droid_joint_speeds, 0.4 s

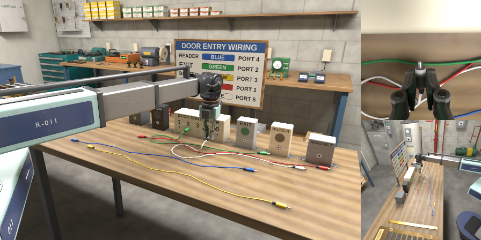R joints -22 89 162 162 0 -89 -18, 777 295 918, 0 0 -100, 65 -76 0, 11. Torso joints 665. Base. Camera 323 -562 1345, 34 88 -35, 93 -36 -1

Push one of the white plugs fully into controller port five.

[0.00, -0.01, 0.003, 0.003, 0.00, 0.01, 0.00, 1.00, 0.000, 0.000, 0.000, 0.000]
